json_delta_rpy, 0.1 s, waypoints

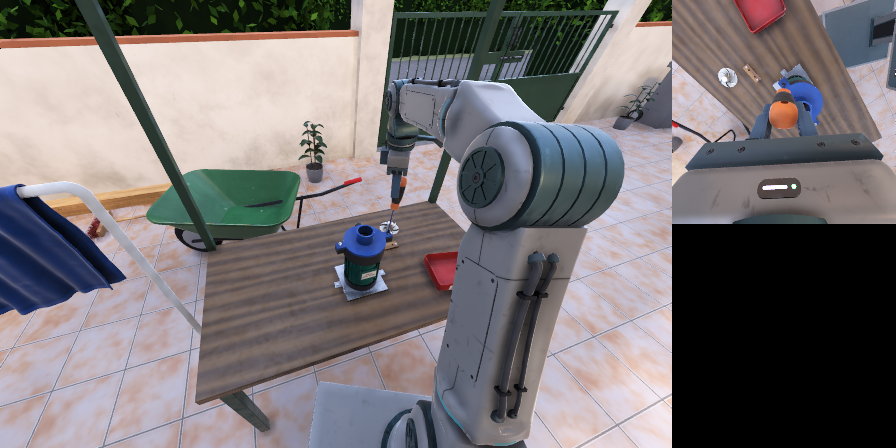R 569 65 380, 0 -7 -100, -99 16 -1, 32. Base. Head 7 42. Camera 6 160 750, 73 9 -67, 12 -99 0

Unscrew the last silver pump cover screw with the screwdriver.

{"arm": {"position": {"x": -3.1, "y": 0.1, "z": -2.0}, "rotation": {"roll": -0.6, "pitch": 0.7, "yaw": 44.8}, "grip": 0.20}, "base": {"forward": 0.1, "left": 0.0, "turn_left": 0.0}, "head": {"pan": -0.1, "tilt": 0.0}}
